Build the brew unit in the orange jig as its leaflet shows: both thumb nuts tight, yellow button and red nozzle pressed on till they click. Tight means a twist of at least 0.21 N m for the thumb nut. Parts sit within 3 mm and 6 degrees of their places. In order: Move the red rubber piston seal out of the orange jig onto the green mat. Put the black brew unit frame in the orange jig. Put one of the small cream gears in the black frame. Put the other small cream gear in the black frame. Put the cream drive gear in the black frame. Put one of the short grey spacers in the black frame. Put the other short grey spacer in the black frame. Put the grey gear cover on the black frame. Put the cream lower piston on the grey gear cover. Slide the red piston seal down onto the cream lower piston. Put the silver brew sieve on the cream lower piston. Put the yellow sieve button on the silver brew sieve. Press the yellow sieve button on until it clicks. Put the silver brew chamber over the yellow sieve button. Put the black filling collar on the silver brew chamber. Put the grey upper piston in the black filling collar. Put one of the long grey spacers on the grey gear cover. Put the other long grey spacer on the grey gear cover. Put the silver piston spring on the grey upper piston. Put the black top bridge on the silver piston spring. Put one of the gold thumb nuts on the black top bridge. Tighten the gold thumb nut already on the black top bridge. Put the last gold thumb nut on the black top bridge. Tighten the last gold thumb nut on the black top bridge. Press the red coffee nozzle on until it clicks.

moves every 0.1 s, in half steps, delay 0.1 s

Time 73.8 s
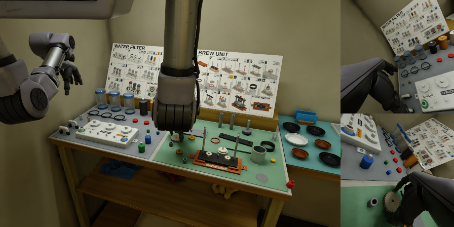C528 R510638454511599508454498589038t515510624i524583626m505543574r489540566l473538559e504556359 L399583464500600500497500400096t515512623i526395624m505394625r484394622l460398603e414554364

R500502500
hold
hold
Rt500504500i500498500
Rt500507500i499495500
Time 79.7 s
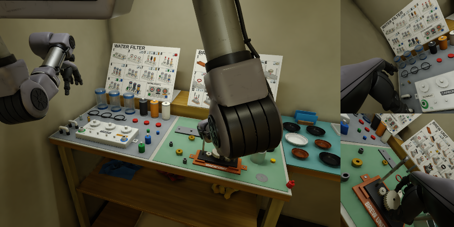C528 R550629416514599502505498600027t514518624i523574625m505545563r488543555l472540550e530543321 L400583464500600500497500400096t515512623i526395624m505394625r484394622l460398603e414554364

R500504500
hold
R499506499
hold
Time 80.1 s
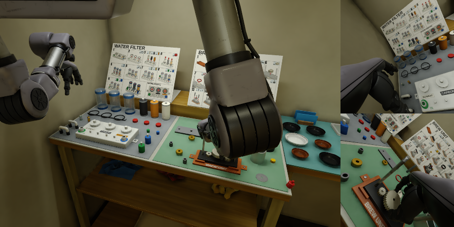C528 R550629416514599502505498600027t515518624i523574625m505545563r488543555l472540550e530543321 L400583464500600500497500400096t515512623i526395624m505394625r484394622l460398603e414554364

hold
R500498497
R500490497
R499492499
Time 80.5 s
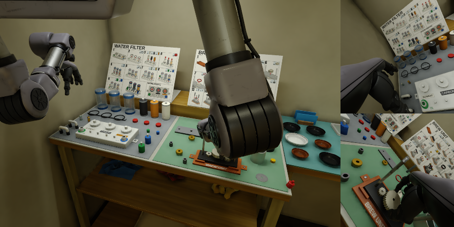C528 R550628415514599501505498600027t515518624i523575625m505545563r488543555l472540550e530542321 L399583464500600500497500400096t515512623i526395624m505394625r484394622l460398603e414554364

hold
hold
R500498500
hold
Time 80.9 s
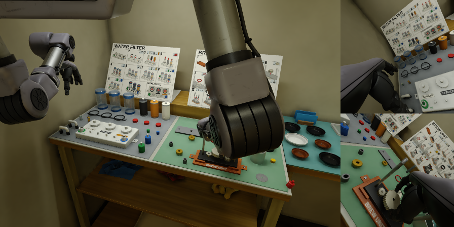C528 R550627415514599502505498600027t515518624i523575625m505545563r488543555l472540550e530542320 L399583464500600500497500400096t515512623i526395624m505394625r484394622l460398603e414554364

R501504499
R503510500
R501510501
R500508500
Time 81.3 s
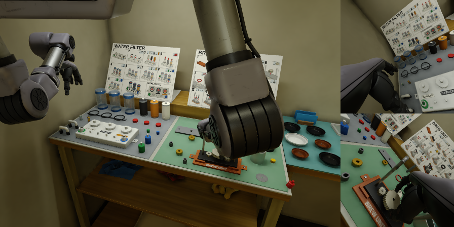C528 R550629415514599502505498600027t515518624i523574625m505545563r488543555l472540550e530543321 L400583464500600500497500400096t515512623i526395624m505394625r484394622l460398603e414554364

hold
R500504500
hold
hold
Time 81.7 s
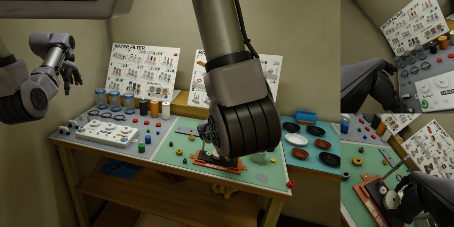C528 R550630415514599502505498600027t515518624i523574625m505545563r488543555l472540550e530543321 L400583464500600500497500400096t515512623i526395624m505394625r484394622l460398603e414554364

R500508500t502523495
R500516500
R500514500
R500508500t503517497i499484497
